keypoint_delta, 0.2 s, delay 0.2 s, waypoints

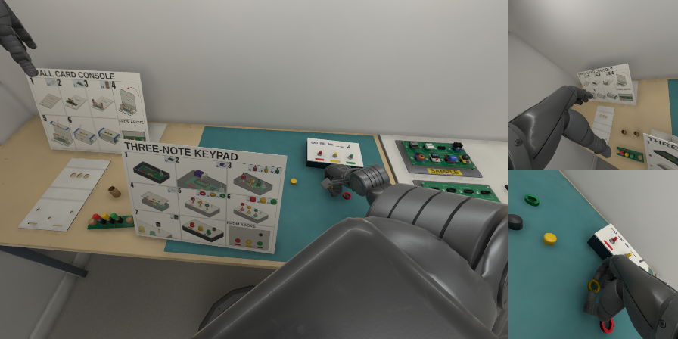R 270 648 416, 0 100 1, -12 -1 99, 11, tips 17 28 106, 18 64 107, 6 44 72, -9 40 63, -21 39 57. L -399 176 388, 0 100 0, 57 0 -82, 96, tips 15 12 123, 21 -106 124, 4 -106 125, -13 -107 122, -28 -104 102. Base. Head -35 52. Camera 643, 0 79 61, 100 0 0

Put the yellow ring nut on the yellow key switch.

R501500500497500510500501487t500502499i500496499m500500498r500500498l500500498 L499500500501499499501501499 B500500500
